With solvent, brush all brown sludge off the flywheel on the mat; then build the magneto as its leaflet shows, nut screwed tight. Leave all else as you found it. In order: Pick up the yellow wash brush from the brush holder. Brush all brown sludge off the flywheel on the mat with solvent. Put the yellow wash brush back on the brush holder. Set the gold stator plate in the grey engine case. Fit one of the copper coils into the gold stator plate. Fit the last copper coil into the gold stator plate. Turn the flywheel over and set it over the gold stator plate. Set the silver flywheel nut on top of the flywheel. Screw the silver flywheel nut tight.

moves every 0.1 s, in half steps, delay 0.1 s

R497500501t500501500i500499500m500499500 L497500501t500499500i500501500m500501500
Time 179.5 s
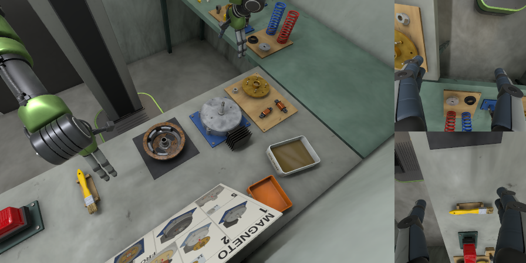C560 R427639307500600500555500417126t500425646i512574647m488574647e384553353 L537639438500600500445500583126t500575645i512426647m488426647e466566448

R495502496500496500500t500509500i500491500m500491500 L494504494496500499500t500491500i500509500m500509500
R489504490498492499500t500512500i500488500m500488500 L485506482492498497500t500488500i500512500m500512500
R479506476497482497500t500511499i500489499m500489499 L472512459482496496500t500489500i500511500m500511500
R465508461495472496500t500510499i500490499m500490499 L455516432472494495500t500489500i500511500m500511500
R452508448496462494500t500511500i500489500m500489500 L439518410463492496500t500489500i500511500m500511500
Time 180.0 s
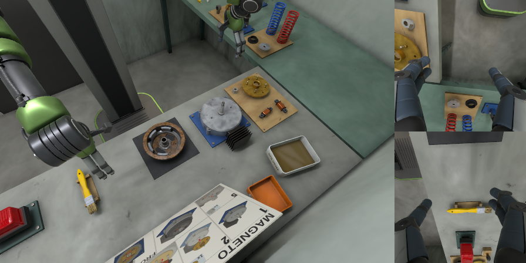C560 R425639305501600499560499420105t500438646i512560647m488560647e383553353 L535640434501600495444505582106t500562646i512439647m488439647e464566448

R443506443495454496500t500512500i500488500m500488500 L428514395457490496500t500489500i500511500m500511500
R439500442495452496500t500512500i500488500m500488500 L421506389454488499500t500489500i500511500m500511500
R437494443496450499500t500512500i500488500m500488500 L418496386453488501500t500489500i500511500m500511500
R436486445498450499500t500512500i500488500m500488500 L417486388454486506500t500489500i500511500m500511500
R433480448498450499500t500512500i500488500m500488500 L417478388455486508500t500489500i500511500m500511500
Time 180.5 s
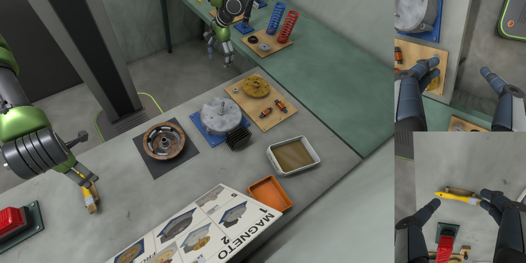C560 R415640294504600497581495442070t500456645i512543647m488543647e380553351 L522641413504595468438528574072t500545646i512456647m488456647e453569450

R434472452500450500500t500512500i500488500m500488500 L417468390458486511500t500489500i500512500m500512500
R431466454499450502500t500512500i500488500m500488500 L416460392459486516500t500488500i500512500m500512500
R431460456499448502500t500504499i500497499m500497499 L417454394460488518500t500498499i500501499m500501499
R430454457499450504500t500512497i500491498m500491498 L417450396461488523500t500491498i500507499m500507499
R428452463499450504500t500503500i500498500m500498500 L418446399465488524500t500495500i500505500m500505500
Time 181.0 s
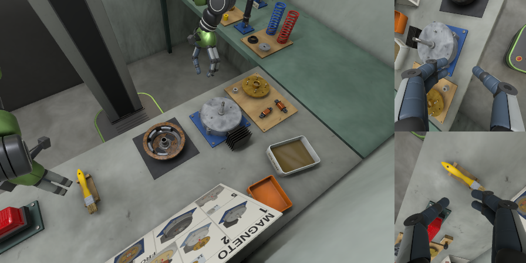C560 R402633284505600499596495472041t500471645i512528646m488528646e374555351 L506634390501583444429540558046t500532645i512469647m488469647e444570453

R430448464499450504500t500509498i500492499m500492499 L417442401466490526500i500505500m500505500
R429448466499450504500t500498501i500500501m500500501 L419438403467490529500t500497500i500503500m500503500
R429446468499450504500t500504500i500497500m500497500 L419436403467492529500t500488497i500509498m500509498
R429448468499450504500t500496502i500502501m500502501 L419436403468492532500t500499500i500501500m500501500
R430448470499448504500 L419434403470492532500t500503501
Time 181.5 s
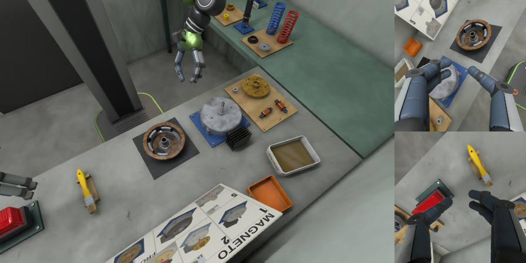C560 R388623276503600500600497505028t500478644i512523646m488523646e368559355 L490622370493568427419538544026t500521644i512478646m488478646e440570455

R430448470501448504500 L419434403470492532500
R432446471501448504500 L420432406470492532500
R432446471499450504500 L420430406470492532500
R431448473499452504500 L422430404470494532500
R440456478499460504500 L422428404468494532500
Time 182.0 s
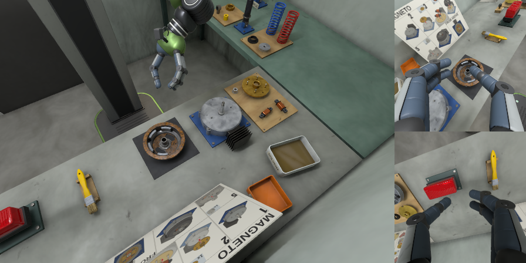C560 R375613270501600501592499539033t500474646i512525647m488525647e362561357 L475609351485551415410527533034t500526646i512475646m488475646e440570455

R451464482499468504500 L425428403468494532500
R468476489499480502500 L424428405470492532500
L424428405470492532500
L424430407472490533500
L424432411473490531500
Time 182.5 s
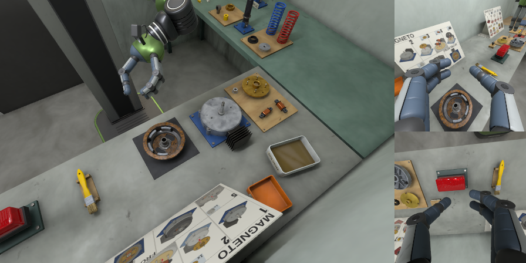C560 R367607267500600500584500555033t500474646i512525647m488525647e358562358 L460594332481530406404513524034t500526646i512475646m488475646e442570453

L432440425478492528500
L446454442482494521500
L464470463489496515500
hold
hold
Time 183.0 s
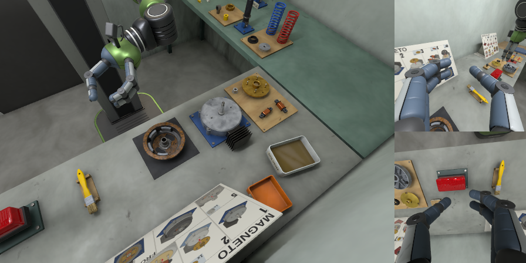C560 R367607267500600500584500555033t500474646i512525647m488525647e358562358 L449584319482515403402500518034t500526646i512475646m488475646e443570449

hold
hold
L499500502
hold
hold
R499502504 L499500504
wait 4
B500504500
B501515499
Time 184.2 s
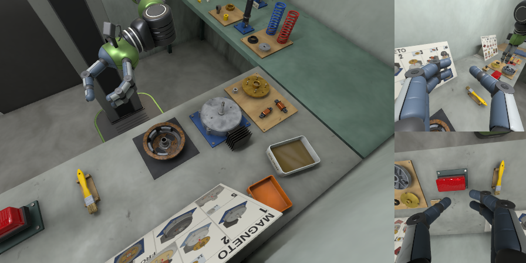C560 R367607267500600500584500555033t500474646i512525647m488525647e358562359 L449583318482514403402500518034t500526646i512475646m488475646e443570449

B502529498
B502543498
B503554498
B503561497
B504562496
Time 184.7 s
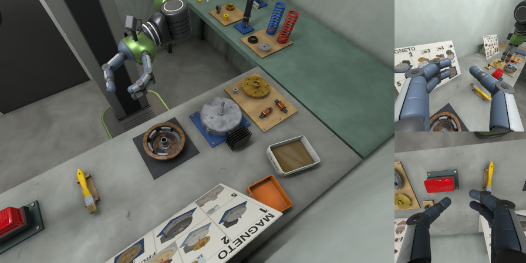C560 R380607275500600501584500554034t500474646i512525647m488525647e372562367 L461583326482514403402500518034t500526646i512475646m488475646e456570457

B503559496
B503553497
B502543498
B502530499
B501515499
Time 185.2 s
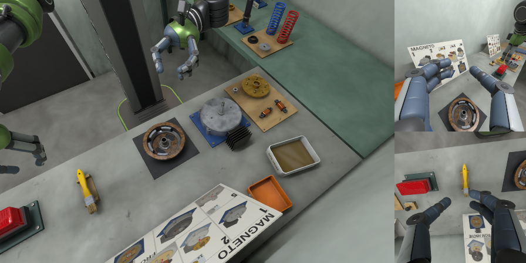C560 R404607290499600500585500553034t500474646i512525647m488525647e396562382 L486583340480514403402500520034t500526646i512475646m488475646e482570471

hold
hold
hold
hold
hold
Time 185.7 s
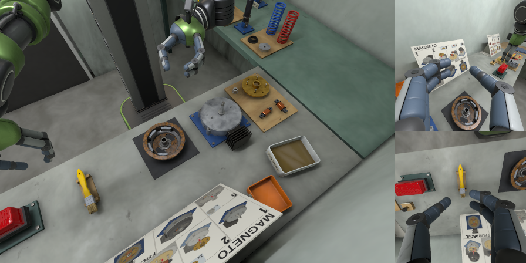C560 R405607291500600500585500553034t500474646i512525647m488525647e399562383 L487583341480514403402500520034t500526646i512475646m488475646e485570472

hold
hold
hold
hold
hold
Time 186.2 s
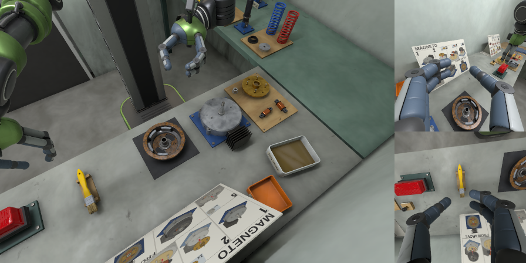C560 R406607292500600500585500553034t500474646i512525647m488525647e399562384 L488583342480514403402500520034t500526646i512475646m488475646e485570472

hold
hold
R499504502 L499504502
R499514502e500514500 L499514502e500514500
R499530502e500528500 L499528502e500528500
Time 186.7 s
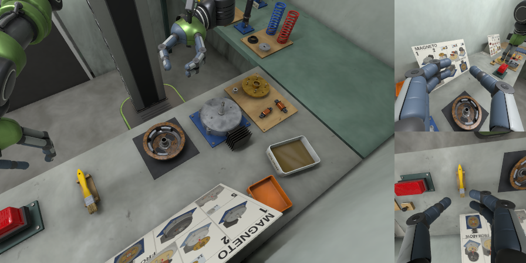C560 R406607292500600500585500553034t500474646i512525647m488525647e399562384 L488583342480514403402500520034t500526646i512475646m488475646e485570472

R499546502e500544500 L499546502e500544500
R499558502e500552500 L499560502e500552500
R499568502e499556502 L499570502e500556500
R499566502e499558502 L499568502e500558500
R499564504e499558502 L499562502e500558500
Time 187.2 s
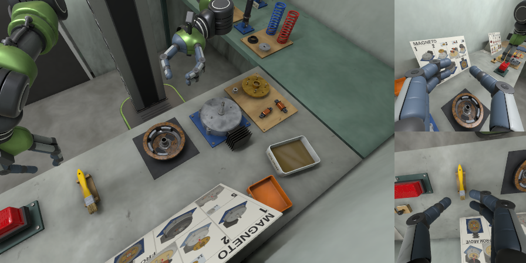C560 R406615292500600500585500553034t500474646i512525647m488525647e399570384 L488592342480514403402500520034t500526646i512475646m488475646e485577472

R499558502e500558500 L499558502e500558500
R499558502e500558500 L499558504e500558500
R499558502e500558500 L499558504e500558500
R499556502e500558500 L499556504e500558500
R499556502e500558500 L499556502e500558500
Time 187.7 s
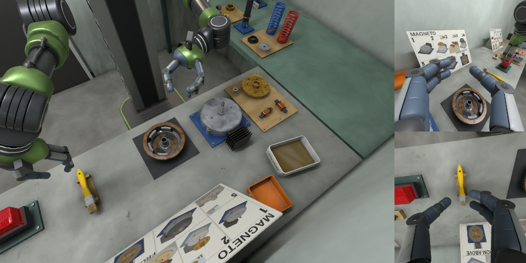C560 R406627292500600500585500553034t500474646i512525647m488525647e399581384 L488604342480514403402500520034t500526646i512475646m488475646e485588472

R499558502e500558500 L499558502e500558500
R499558502e500558500 L499558502e500558500
R499560502e500558500 L499560502e500558500
R499558502e500558500 L499558502e500558500
R499558502e500558500 L499558502e500558500
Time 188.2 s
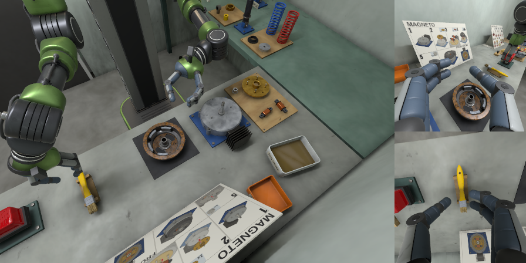C560 R406638292500600500585500553034t500474646i512525647m488525647e399592384 L488615342480514403402500520034t500526646i512475646m488475646e485600472

R499552502e500558500 L499552502e500558500
R499542502e501554498 L499542502e499556502
R499526502e501538498 L499528502e499538502
hold
hold
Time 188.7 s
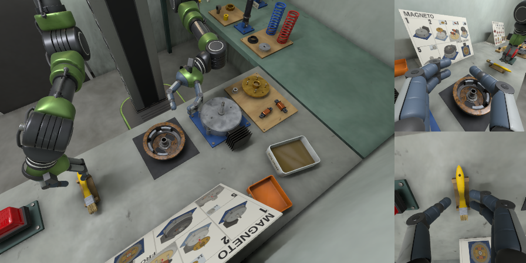C560 R406648292500600500585500553034t500474646i512525647m488525647e399603384 L488624342480514403402500520034t500526646i512475646m488475646e485610472

hold
R501512503
R501524503
R503542503502498501500
R504554501
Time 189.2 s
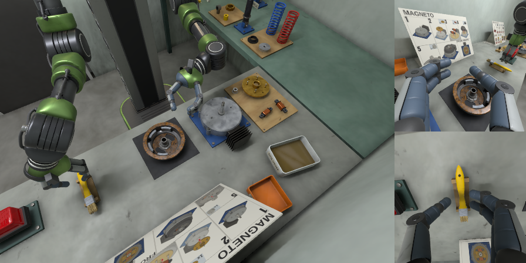C560 R406649292500600500585500553034t500474646i512525647m488525647e399604384 L488625342480514403402500520034t500526646i512475646m488475646e485611472

R504558501
R502556501t500505500i500496500m500496500
R501544503t500508500i500492500m500492500
R499532502t500507498i500495499m500495499
R499518502t500503500i500498500m500498500
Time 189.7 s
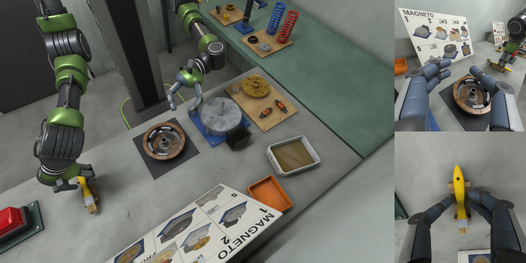C560 R407659292499600501584500554026t500478646i512521647m488521647e399604384 L488625342480514403402500520034t500526646i512475646m488475646e485611472

Rt500504500i500496500m500496500
hold
Rt500503500i500496500m500496500
Rt500506498i500496499m500496499
Rt500511495i500492497m500492497
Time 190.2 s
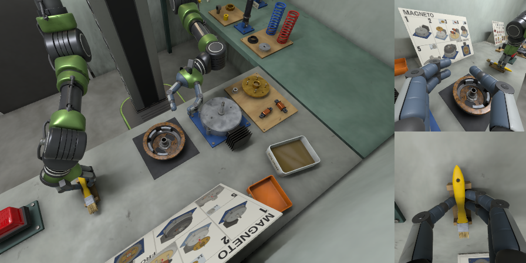C560 R407661292499600501584500554016t500484646i512516647m488516647e399604384 L488625342480514403402500520034t500526646i512475646m488475646e485611472

Rt500512495i500491497m500492497
Rm500491497
R499500502t500509497
R499492502
R501480503m500492497
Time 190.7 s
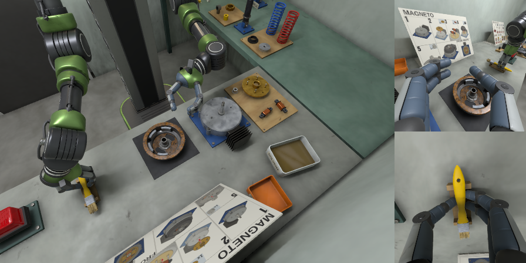C560 R407661292499600501584500554013t500486644i512516646m488515646e399604384 L488625342480514403402500520034t500526646i512475646m488475646e485611472

R506466502501504496500
R514454503504508493500i500492497
R529454501507514485500t500509497
R542460501511522479500m500493497
R554470503515526473500
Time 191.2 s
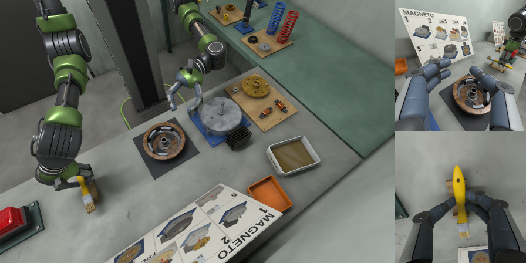C560 R409655292502600503586497551013t500485645i512515646m488515646e400603382 L488625342480514403402500520034t500526646i512475646m488475646e485611472

R560474503518530470500
R565478507521532469500
R567478508523532468500
R566482510523532468500
R566486512523532468500
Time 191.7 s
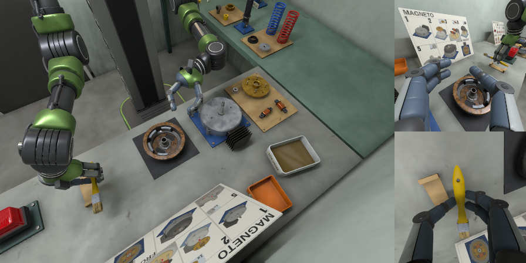C560 R421650293523597512591475532013t500485645i512515646m488515646e402599375 L488625342480514403402500520034t500526646i512475646m488475646e485611472

R567490514523532468500
R566494516523530468500
R566498518524530466500
R565502520524530466500
R564504522523530468500
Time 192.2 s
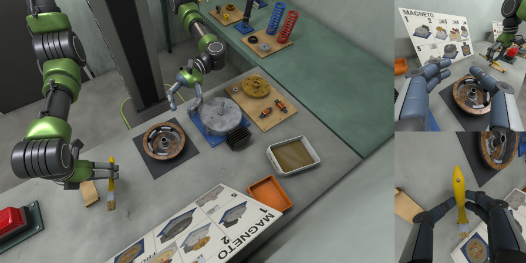C560 R435648295546587520588452507013t500485645i512515646m488515646e403596369 L488625342480514403402500520034t500526646i512475646m488475646e485611472

R563506521523530468500
R562506523525532468500
R560504522525532468500
R559502524525532470500
R558500524527532471500
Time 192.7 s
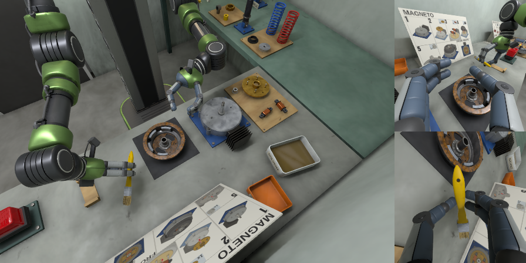C560 R448648299567571521574436480013t500485645i512515646m488515646e402595368 L488625342480514403402500520034t500526646i512475646m488475646e485611472

R558496524527532471500
R556490523529532472500
R555486525528532473500
R553480524528532473500
R552476526530530474500
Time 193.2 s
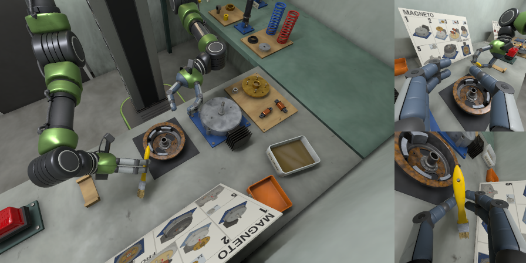C560 R459647303583554516554430454013t500485645i512515646m488515646e402596370 L488625342480514403402500520034t500526646i512475646m488475646e485611472

R551472525532530475500
R550468527534528474500
R549464529534528474500
R549460531536526474500
R546456532536524474500
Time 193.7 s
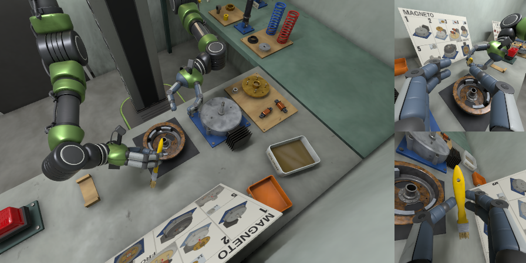C560 R470641308593536507531435430013t500485645i512515646m488515646e401599374 L488625342480514403402500520034t500526646i512475646m488475646e485611472

R543454536536524474500
R540452537536524474500
R537452540537522477500
R534452543540522475500
R530452544540520475500
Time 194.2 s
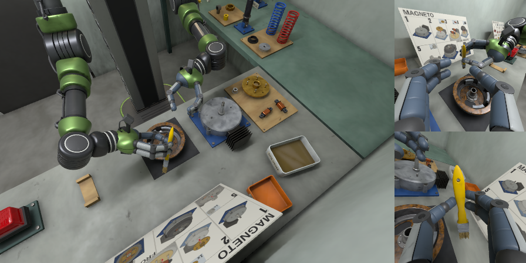C560 R479632314598520498508451413013t500485645i512515646m488515646e401603382 L488625342480514403402500520034t500526646i512475646m488475646e485611472

R525454544540520475500
R519456544539520477500
R515458543541518478500
R511462544541518480500
R507464540539514479500
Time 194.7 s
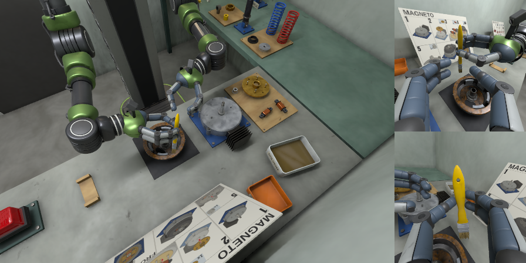C560 R484622322599507488490477403013t500485645i512515646m488515646e398607393 L488625342480514403402500520034t500526646i512475646m488475646e485611472

R504472533531512483500 L499500502
R502478524523508487500
R499488515
R499494508
hold
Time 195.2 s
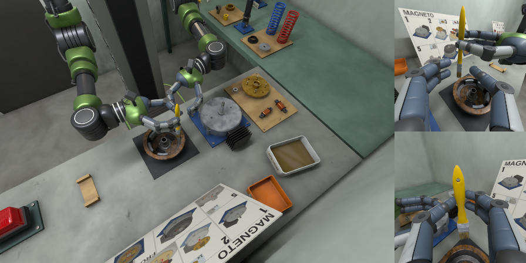C560 R485616328598501481481499402013t500485645i512515646m488515646e396609401 L488625342480514403402500520034t500526646i512475646m488475646e485611472

R499500502501500498500
hold
hold
L497502495
L495504484499500502500
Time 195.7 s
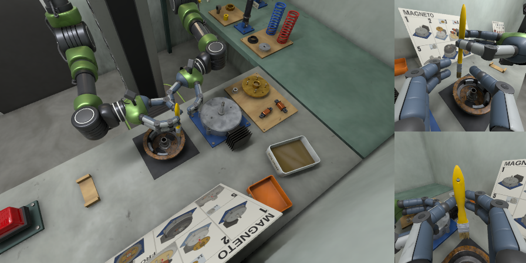C560 R485616328598500481481500402013t500485645i512515646m488515646e396609402 L488625342480514403402500520034t500526646i512475646m488475646e485611472

L492506468
L488508454501500504500t500495500i500504500m500504500
L488508447
L487508449t500495500i500505500m500505500
L490506461t500495500i500505500m500505500
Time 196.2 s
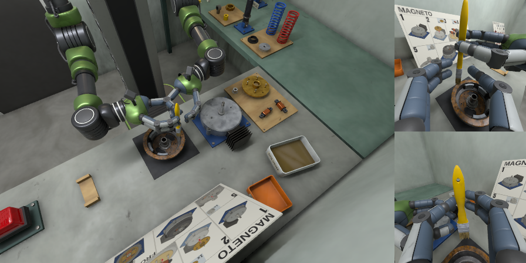C560 R485616328598500481481500402013t500485645i512515646m488515646e396609402 L487626334480514403402498520027t500522646i512478646m488478646e487611467

L492504472t500495500i500504500m500504500
Lt500495500i500505500m500505500
L498500493500498500500t500495500i500505500m500505500
L500502500t500495500i500505500m500505500
L499502502t500495500i500505500m500505500
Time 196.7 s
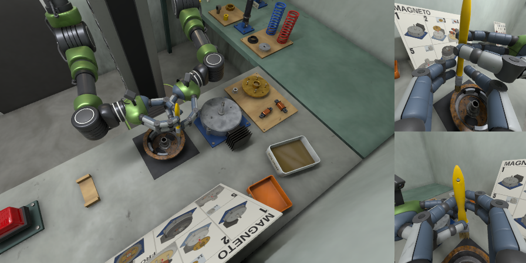C560 R485616328598500481481500402013t500485645i512515646m488515646e396609402 L486627329480514403402498520012t500515646i512485646m488485646e488610462

Lt500495500i500505500m500505500
Lt500499500i500501500m500501500
Rt500506498i500494498m500495499 Lt500490495i500506497m500507497
R499498502t500502499i500498499m500498499 L499498502t500482491i500513494m500513494
R497496503t500499500i500501500m500501500 L499496502t500477487i500518492m500518491
R488496504t500498500i500502500m500502500 Li500517492
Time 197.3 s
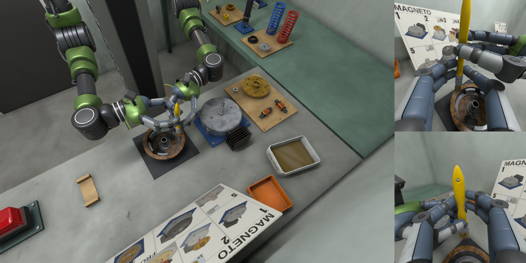C560 R485616328598500481481500402014t500485645i512516646m488515646e396609402 L486627329481514403402497519007t500511645i512488646m488487647e488610462

R474498508t500500499i500501500m500501500 Li500517492m500519491
R450496511500504500500t500499500i500501500m500502500 Lt500479489i500518492m500519492
R429494512500506500500t500493500i500506500m500507500 L502500501
R408486509500512500500t500484500i500515500m500515500 L515500501502496501500
R397476505500518500500t500477500i500522500m500522500 L533500496504492501500
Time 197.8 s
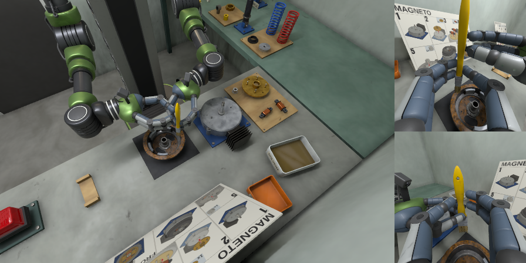C560 R479615329598500479479500402020t500481645i512519646m488519646e394610405 L486626329481514403402497519005t500510645i512488646m488487646e488610462

R392468502500526500500i500518500 L566500491506484502500
R391464499500530500500m500511500 L597498486509476503500
R389462497500532500500t500496500 L624498483512468502500
R389462497500532500500 L639498481514464503500
R392462495500532500500 L644496479514462503500
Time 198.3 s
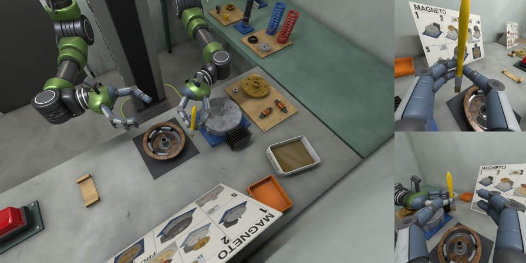C560 R458609328593500464464500407064t500459645i512540647m488540646e389611417 L499626327491518402400495508005t500510645i512488646m488487647e490609460

R398464495501530498500 L646498479514460503500
R417470497499526497500 L646500479514460503500
R437478498498520499500 L648506480516460503500
L647512482516462503500
R481494500500506500500 L647518484518462504500
